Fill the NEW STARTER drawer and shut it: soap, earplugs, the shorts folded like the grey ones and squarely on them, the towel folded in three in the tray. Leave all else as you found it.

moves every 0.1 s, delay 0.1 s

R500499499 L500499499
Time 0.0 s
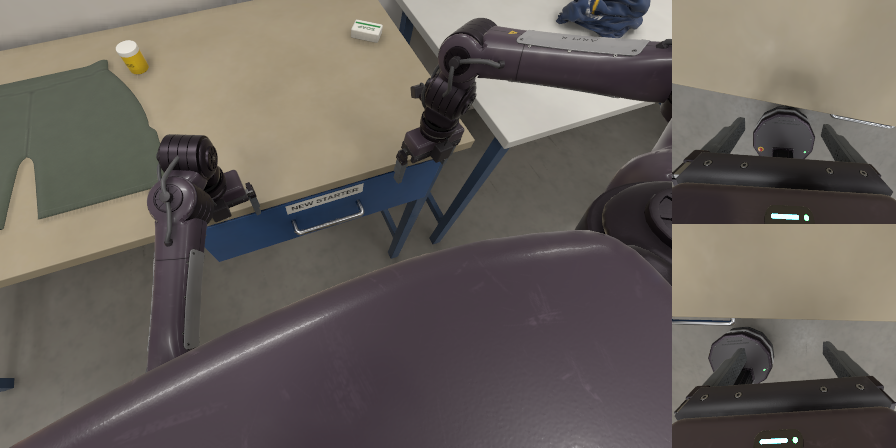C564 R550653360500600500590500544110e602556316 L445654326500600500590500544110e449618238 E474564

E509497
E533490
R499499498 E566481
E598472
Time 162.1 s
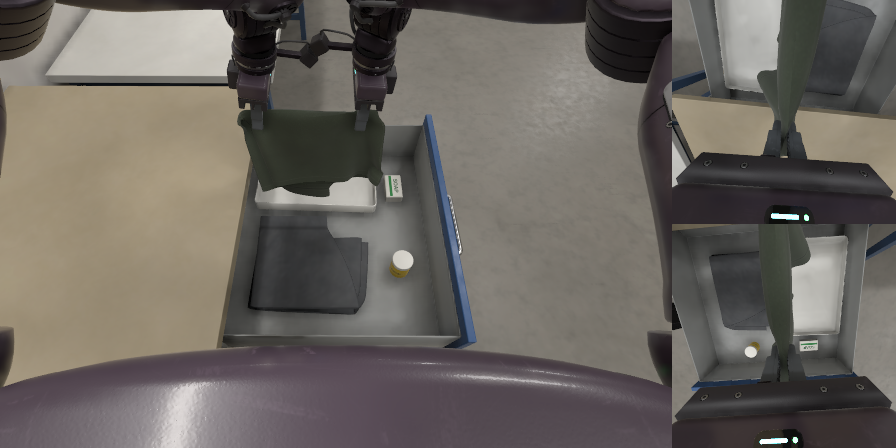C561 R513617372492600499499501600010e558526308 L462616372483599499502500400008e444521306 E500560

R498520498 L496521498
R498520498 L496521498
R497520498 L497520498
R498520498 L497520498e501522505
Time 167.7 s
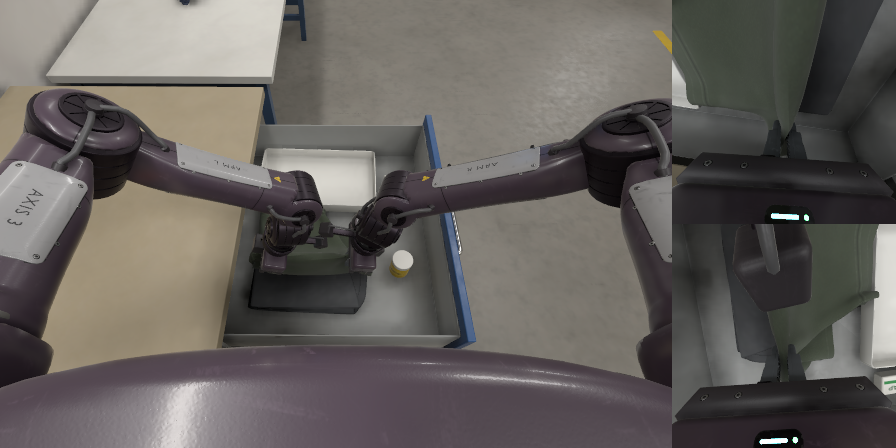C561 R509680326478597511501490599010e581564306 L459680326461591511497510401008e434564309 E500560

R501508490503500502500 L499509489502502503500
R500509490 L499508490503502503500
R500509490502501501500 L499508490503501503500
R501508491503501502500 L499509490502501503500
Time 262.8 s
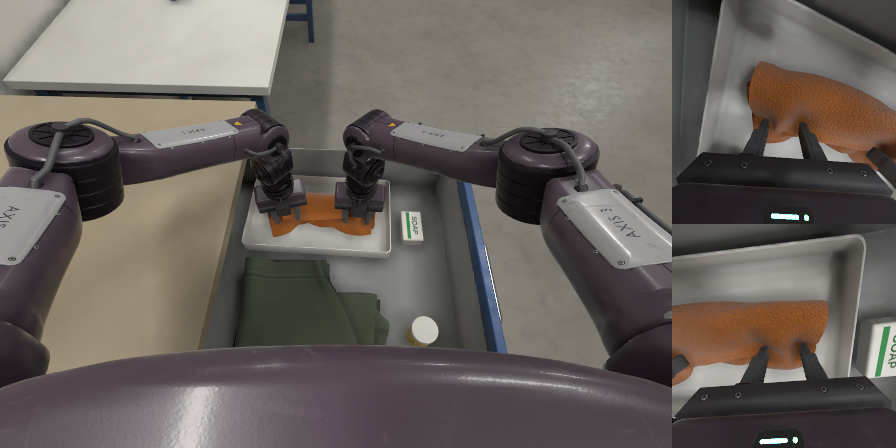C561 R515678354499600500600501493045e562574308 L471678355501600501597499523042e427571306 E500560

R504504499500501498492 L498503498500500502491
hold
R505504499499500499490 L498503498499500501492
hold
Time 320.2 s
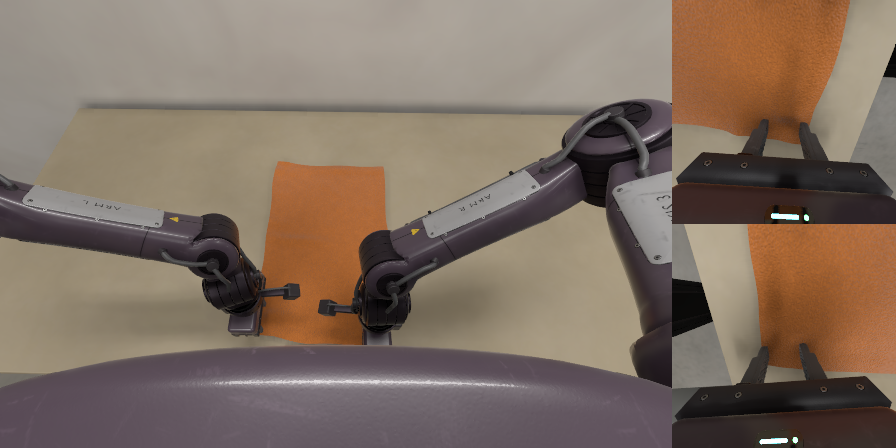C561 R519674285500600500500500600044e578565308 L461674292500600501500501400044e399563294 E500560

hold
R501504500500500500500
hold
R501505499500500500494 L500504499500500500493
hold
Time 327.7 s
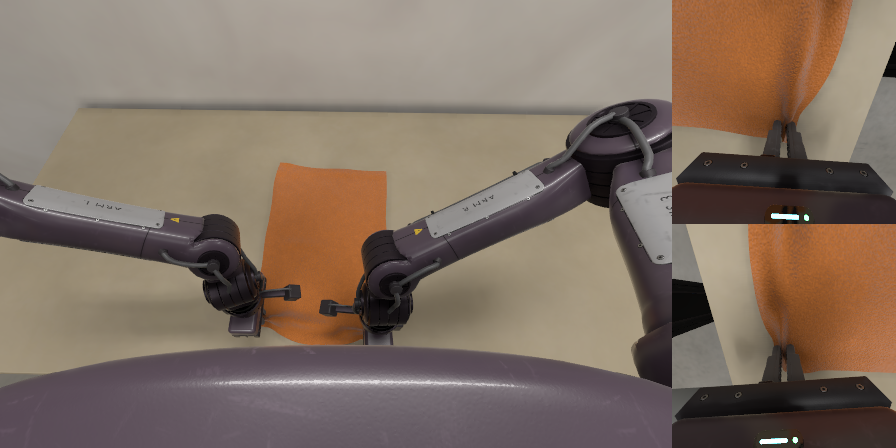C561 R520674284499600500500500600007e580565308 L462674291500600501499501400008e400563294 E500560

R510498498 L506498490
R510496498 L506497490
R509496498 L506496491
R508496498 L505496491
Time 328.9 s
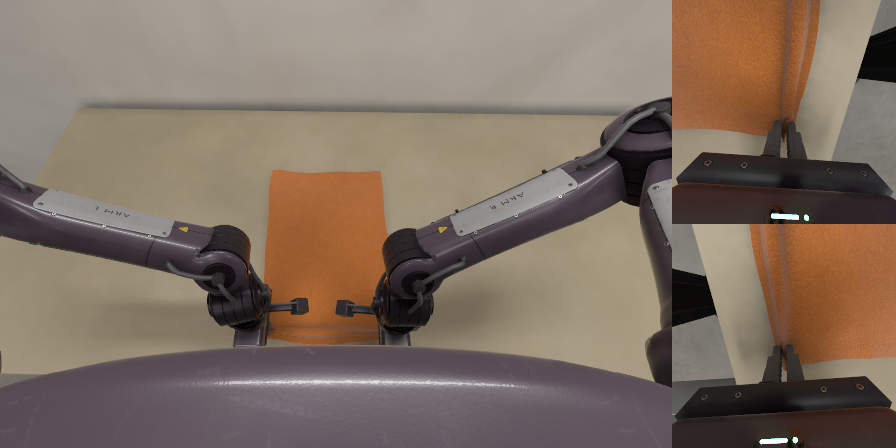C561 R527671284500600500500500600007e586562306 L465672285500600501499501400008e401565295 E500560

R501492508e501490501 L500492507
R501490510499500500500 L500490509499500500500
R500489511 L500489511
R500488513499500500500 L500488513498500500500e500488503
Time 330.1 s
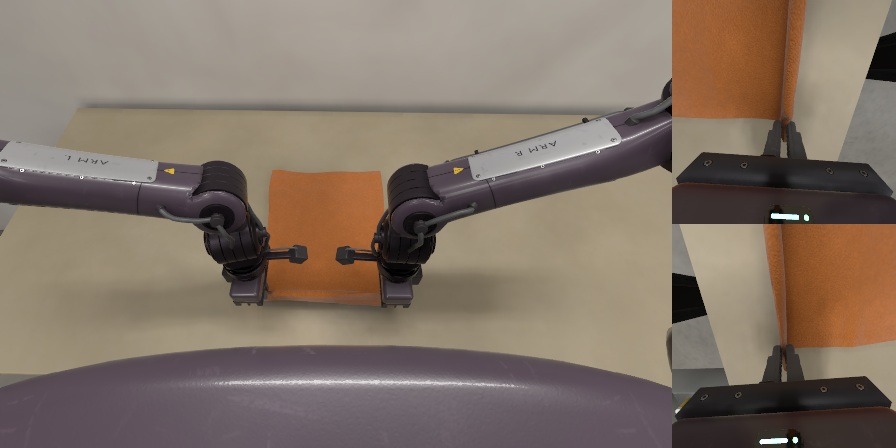C561 R527657300500600493500507600007e590549305 L465657301500600494499494400008e401553296 E500560

R501487513498500500500e499489500 L500487514498500500500
R500488514498500500500 L500487513
R500490515498500500500 L500490514498500500500
R500493515498500500500 L500493515498500500500
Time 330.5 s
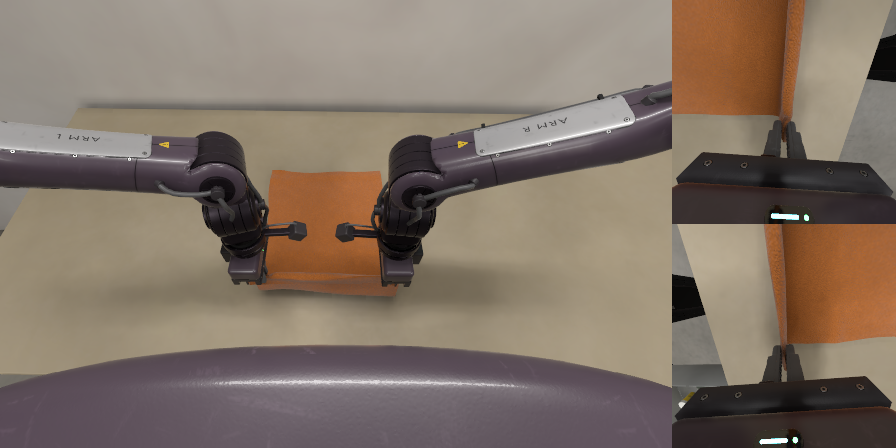C561 R527652306500600491500509600007e590545305 L465651307500600492500492400007e401550297 E500560

R501497516497500500500 L500498515497500500500
R501502515497500500500 L500502515497500500500e510498508
R500506514497500500500 L500506514497500500500
R500509512497500500500 L500508513497500500500
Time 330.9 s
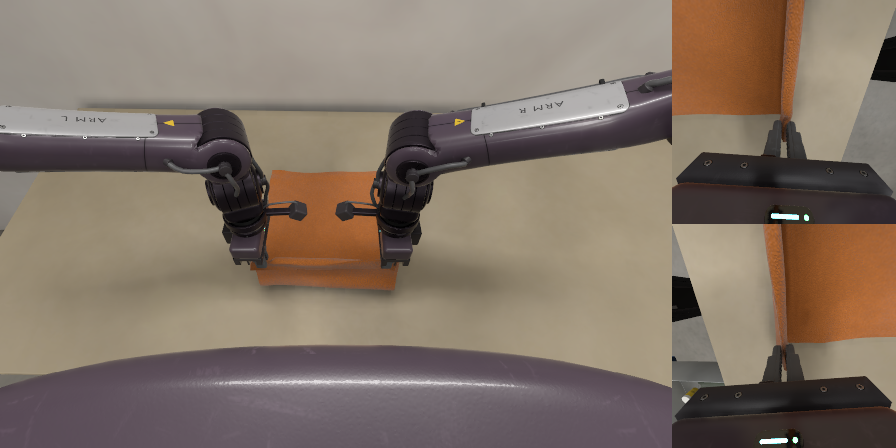C561 R527650314500599487500513599006e589544306 L465650314500599487500487401007e403549299 E500560

R501510511497500500500 L500510511497500500500
R501510511497500500500 L500510511497500500500
R500510511497500500500 L500510511497500500500
R500510512497500500500 L500510511497500500500
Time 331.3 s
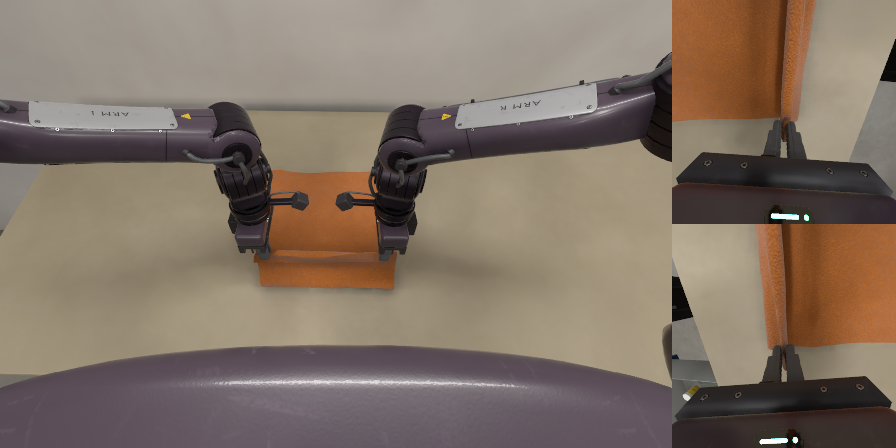C561 R527655319500598482500518598006e585547307 L465655320500598482500482402007e408551301 E500560

R501511512497500500500 L500511511496500501500
R501511511497500500500 L500510511497500501500
R500510511497500500500 L501510511497500500500
R501510511497500500500 L500510511497500500500
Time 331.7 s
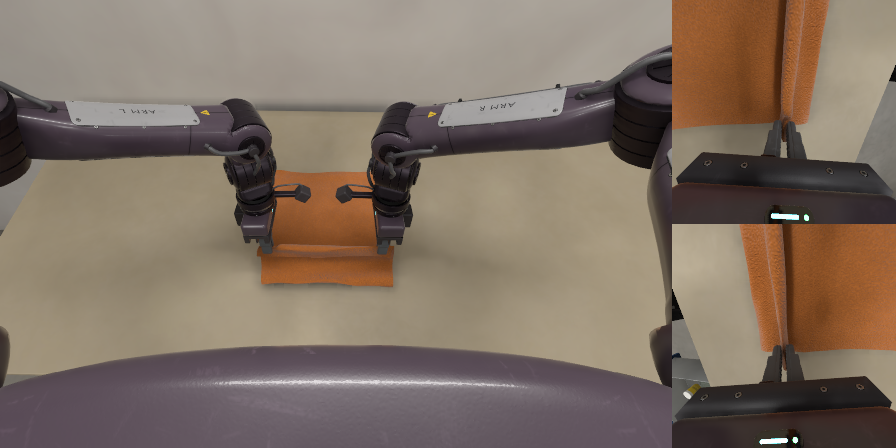C561 R526660325500597477500523597006e580551309 L465660325500597477500477403007e414554304 E500560

R501510511497500500500 L500510511497500500500
R500510511497500500500 L500510511497500500500
R500510511497500500500 L500510510497500500500
R500510511497500500500 L500509511497500500500
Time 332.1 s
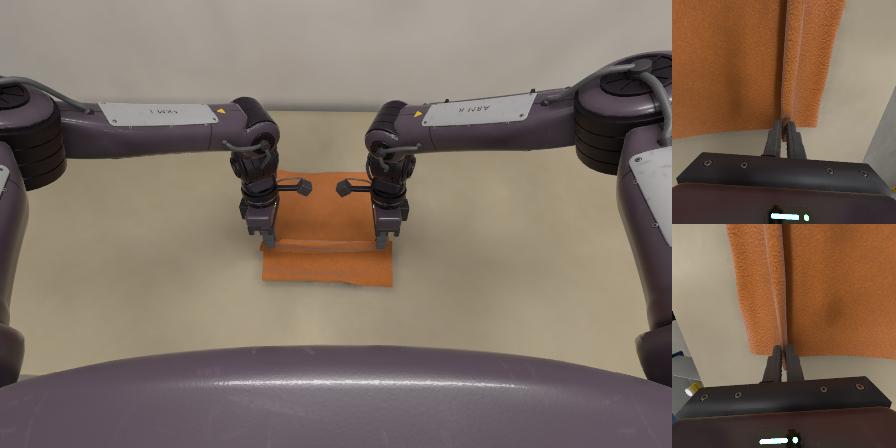C561 R526665330500596471500529596006e573555310 L465665331500596471500471404007e420557306 E500560

R501509509497500500500 L500508510497500500500
R501507508498500500500 L500507507
R500505505498500500500 L500505505499500500500
R500503503 L500503503
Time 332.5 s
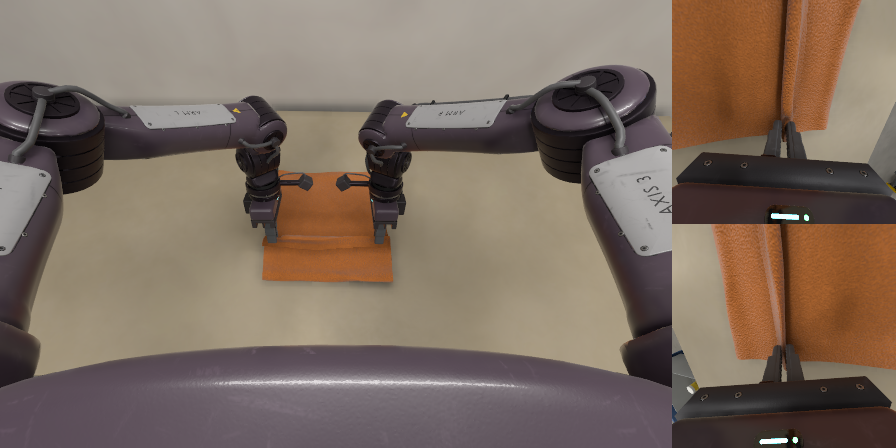C561 R527669335500594467500533594006e566559310 L465669335500594467500467406007e428561308 E500560

hold
L500500499
hold
hold
hold
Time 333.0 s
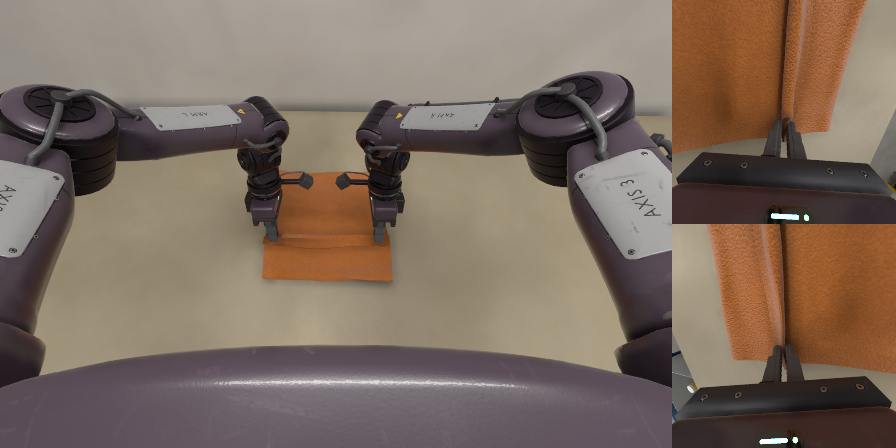C561 R526670337500594466500534594006e563560310 L465670337500594467500467406007e430562308 E500560

hold
R501499499500500500524 L500499498500500500523
hold
hold
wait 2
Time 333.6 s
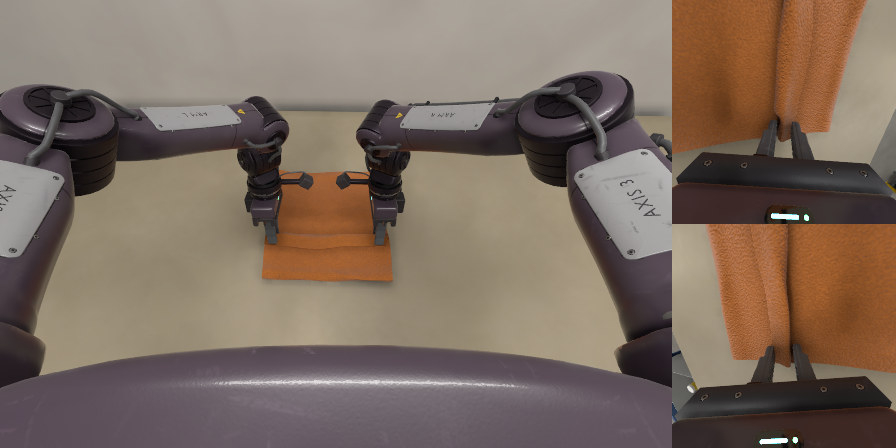C561 R527670337500594466500534594030e563560310 L465670337500594467500467406027e430562308 E500560

hold
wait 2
R500498501503500500500 L500498502502500500500
R500497505506500500500 L500496505506500500500
R501494508509500500500e508490501 L500494508510500500500
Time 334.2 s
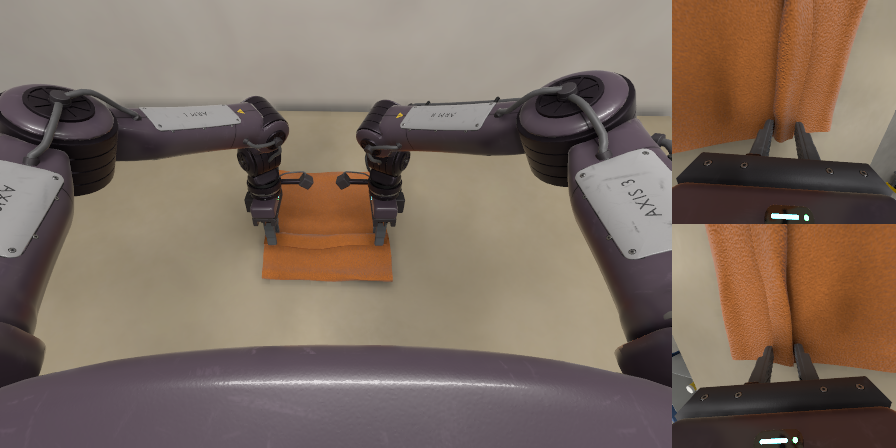C561 R526670337500595467500533595030e564559310 L465670337500595468500468405030e430562308 E500560

R501492511512500500503 L500492511512500500503
R500489514512500500500 L500489514512500500500
R500487515511500500507 L500487515511500500507
R501485516509500500500 L499485515509500500500e496489501
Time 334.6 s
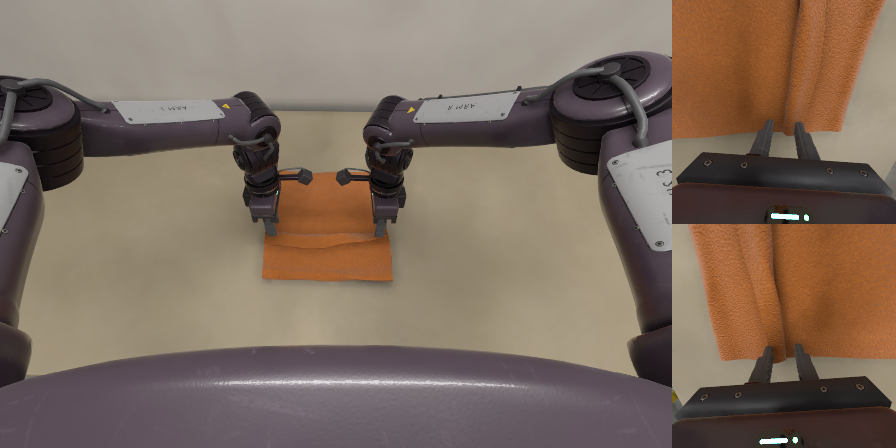C561 R527667343500598483500517598030e570554311 L465666343500599484500484401030e423558307 E500560

R500484516507500500507 L499484515507500500510e499488501
R500483516507500500500 L499483516506500500500
R500483515506500500500 L499483515506500500500
R501487511504500500500 L499486511505500500500
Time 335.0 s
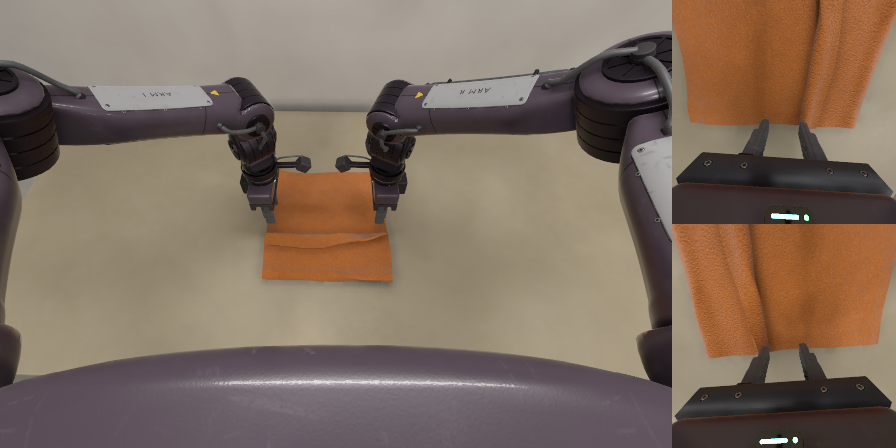C561 R526660350500600495500505600042e573550310 L464660350500600495500495400042e420553306 E500560

R501491506503500500500 L499491506503500500500
R500495502502500500500 L499496503
R500498500501500500503 L500498500500500500503
hold
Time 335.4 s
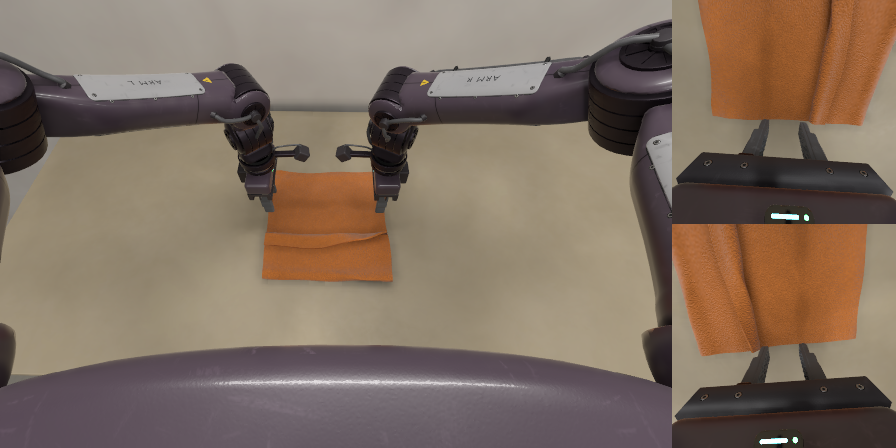C561 R527656354500600500500500600042e573547310 L464656354500600500500500400042e419551306 E500560

hold
hold
hold
hold
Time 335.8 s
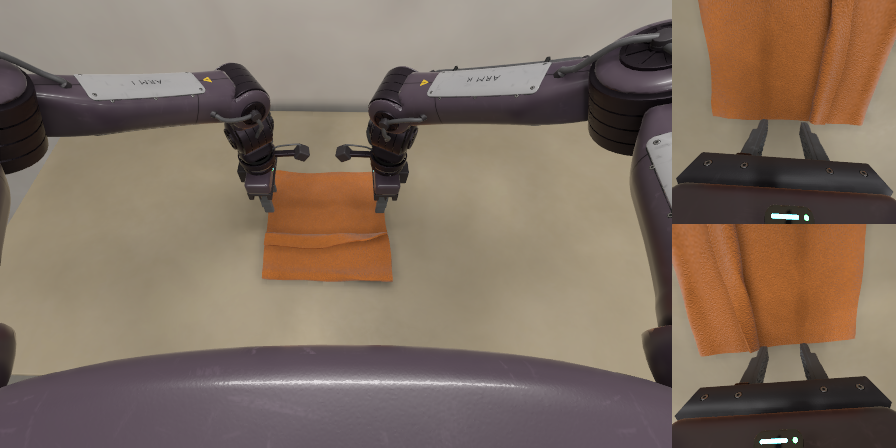C561 R526656354500600500500500600045e573547310 L464656354500600500500500400045e419551306 E500560

hold
L500499499
Re497502501 Le503502501
hold
R500498499e498504500 Le502505500
Re499506500 L500498499e501506500
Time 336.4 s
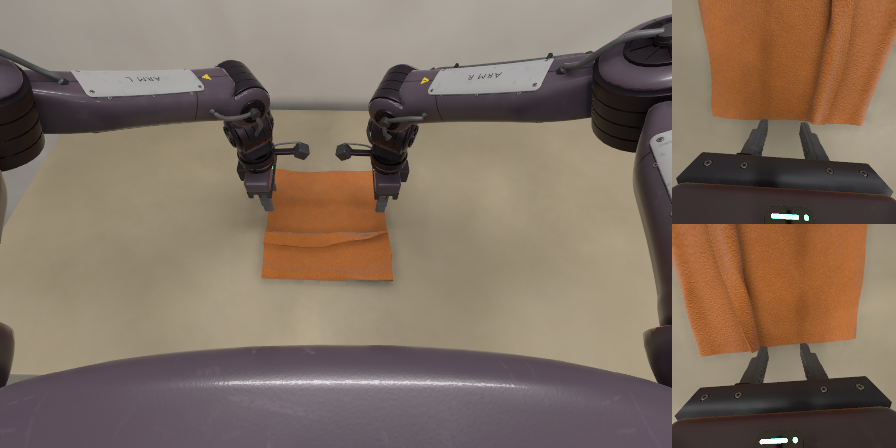C561 R526655354500600500500500600045e573546310 L464655354500600500500500400045e419549306 E500560

R501499498e500507500 Le500507500
Re500507500 Le500507500
Re500508500 Le501507500
Re499509500 Le501508500
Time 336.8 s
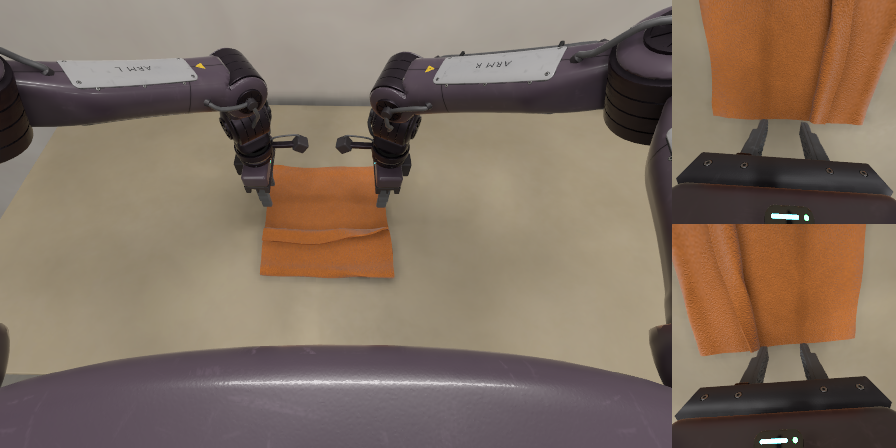C561 R527650354500600500500500600045e575543310 L464650354500600500500500400045e417547306 E500560

Re499508499 Le500509500
Re500509499 Le500510499
Re500511499 Le500511499
R500498499e500511499 Le500511499
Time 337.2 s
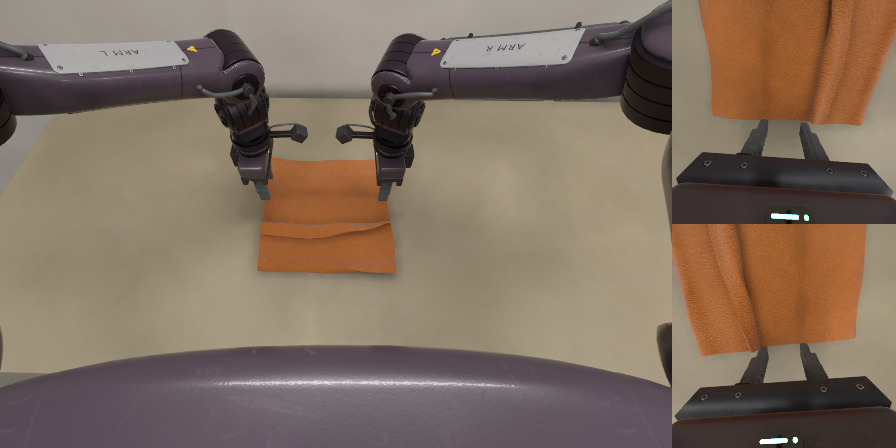C561 R527642354500600500500500600045e576539309 L464642354500600500500500400045e416543305 E500560

Re499511499 Le501511499
Re499511499 Le501512499
Re499511499 Le501511499
Re498511499 Le501510499
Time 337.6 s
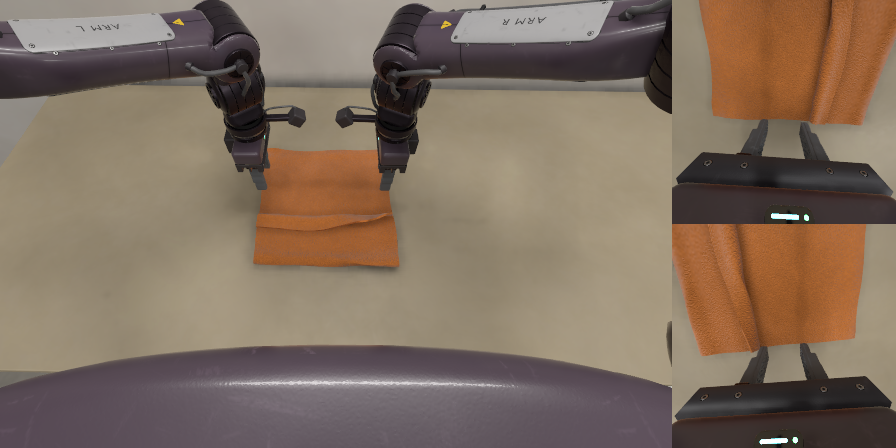C561 R527633354500600500500500600045e578534308 L464633354500600500500500400045e415539304 E500560

Re498511498 Le502511499
Re498512498 Le502512499
Re498512498 Le502513499
R500500498e498512498 Le502513499
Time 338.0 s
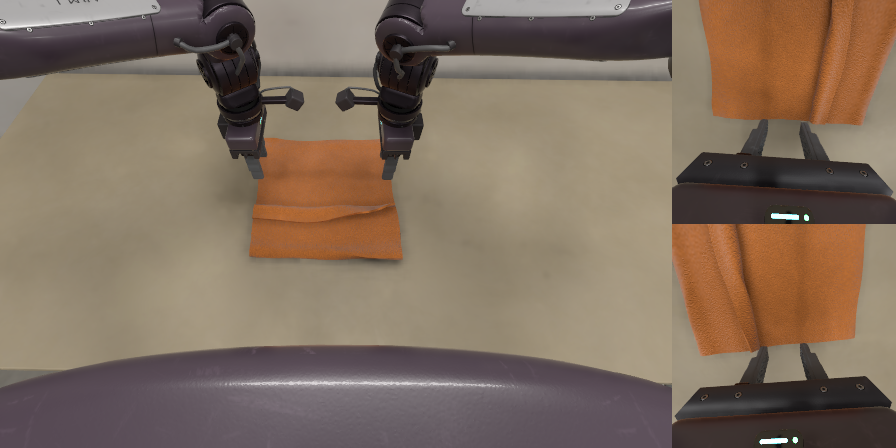C561 R527624354500600500500500600045e579529306 L464624354500600500500500400045e414534303 E500560

R500500499e497510499 Le503510499
Re497509499 Le503508500
Re497507500 L501500499e503507500
Re497506500 Le503506501
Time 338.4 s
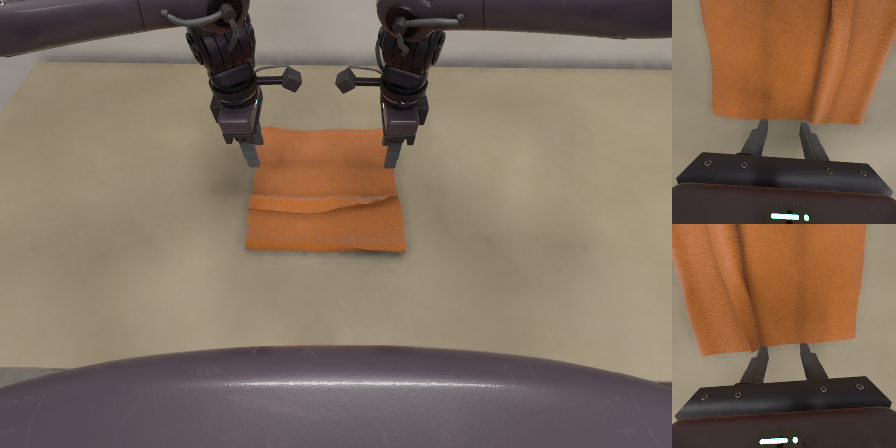C561 R526616354500600500500500600045e579525305 L464616354500600500500500400045e414530302 E500560

R501500499
Re497504501 L500500498e503504501
hold
R500500498
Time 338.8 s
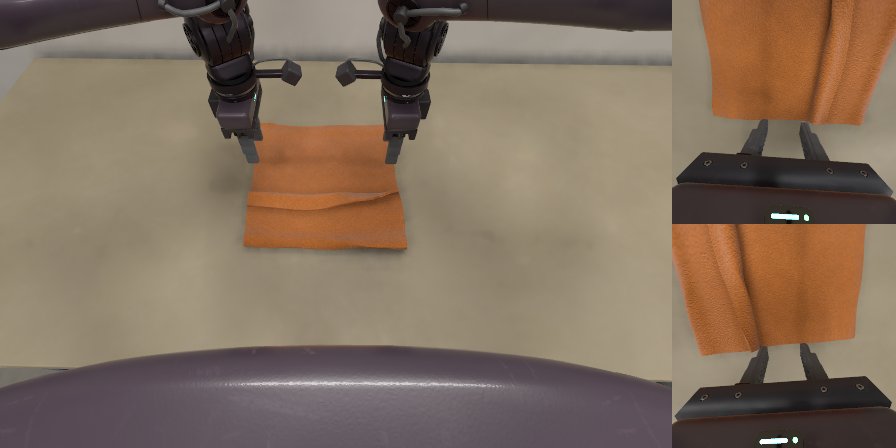C561 R527614354500600500500500600045e579524305 L464613354500600500500500400045e414529302 E500560

L500499499
hold
hold
R499501495500500500497 L502501495501500500497
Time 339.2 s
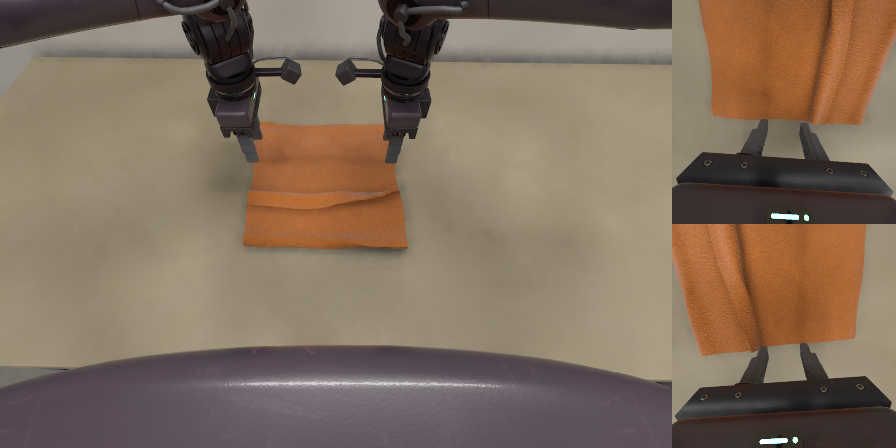C561 R527613354500600500500500600045e579524305 L464613354500600500500500400045e414529302 E500560

R497502491e497498500 L503502491501500500492e501497500
R494503486e498498500 L504503486500500500500e501493498
R493504482e500501500 L506504482500500500486e501492498
R492505480500501500489 L507506479e500491497
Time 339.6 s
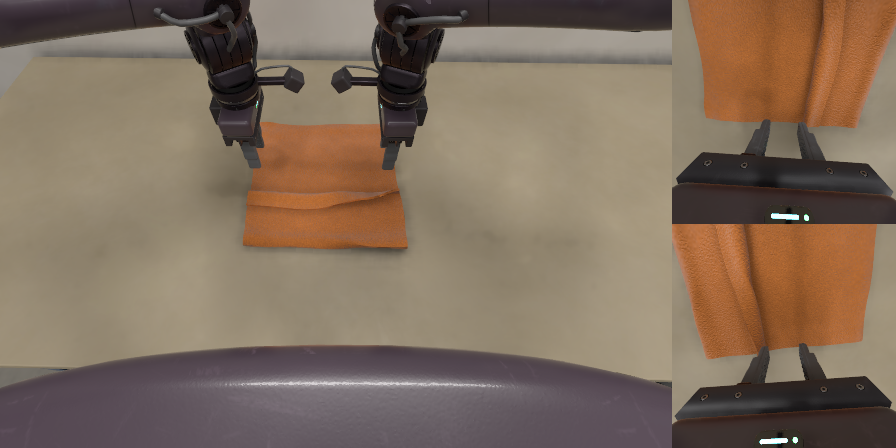C561 R525615350500600500500500600042e579523304 L465614350500600500500500400032e413527301 E500560

R491506478500501500484 L508506477500500500494e501492498
R491506477500500500500 L508506477e500497499
R491506478500500500494 L508506477500500500494
R491506478 L508506477
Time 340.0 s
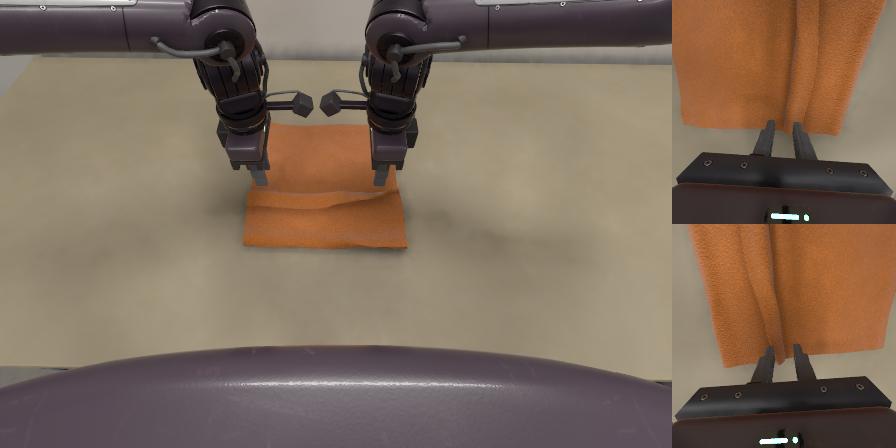C561 R521617341500600500501500600021e581524304 L469618341500600501500501400020e412524299 E500560

R491506477500500500496 L508507477500500500497
R491507478 L507508478
R492508480 L506509481
R495510485 L504510485
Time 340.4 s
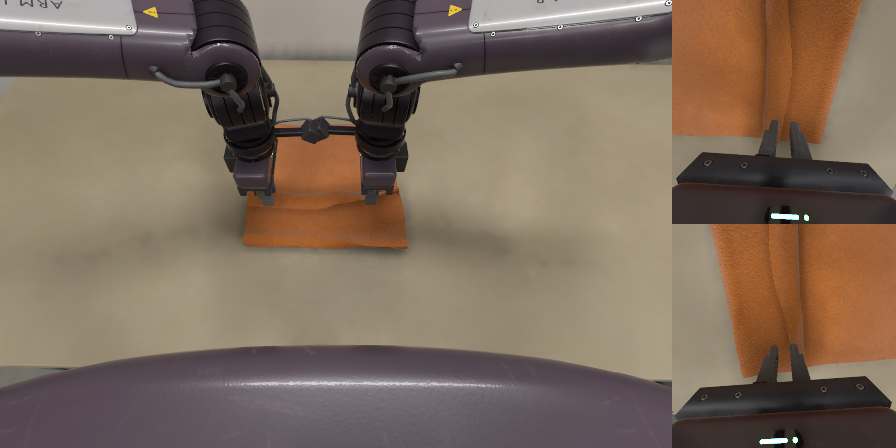C561 R517621332500600500501500600016e581525305 L472621332500600501500501400016e410526299 E500560

R497512489 L502511490
R499512492 L501512493
R500512494500500500497 L500512494500500500497
R500512495 L500512495
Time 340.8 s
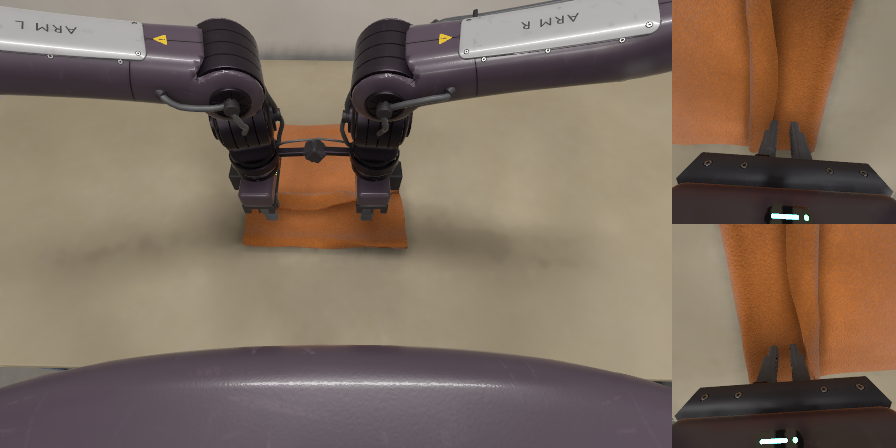C561 R515626328500600500501500600016e580528306 L473626328500600501500501400016e410528300 E500560

R501511497 L500511498
R501507503 L500506504
R501503510 L501502510e506499503
R500501513 L501500513
